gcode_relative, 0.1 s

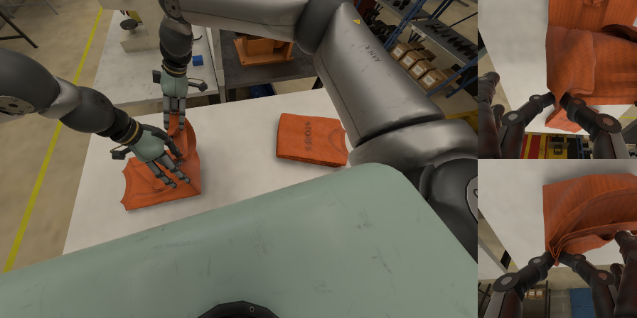R 575 87 313, 4 37 -93, -100 8 -1, 1, tips 0 -11 145, 23 77 145, 0 8 147, -23 77 145. L 374 97 311, -2 -34 -94, 100 -7 0, 1, tips 0 11 145, 23 -78 145, 0 -8 147, -23 -77 145. Base. Camera 116 -16 740, 42 -13 -90, -29 -96 0

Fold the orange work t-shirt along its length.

T1 G91 G1 X-1.3 Y-11.7 Z0.0 A0.0 B0.0 C-0.4 S0.0
T2 G91 G1 X-1.3 Y-10.0 Z0.0 A0.0 B-0.2 C-0.7 S0.0
M100 (base) 1.8 6.4 0.6
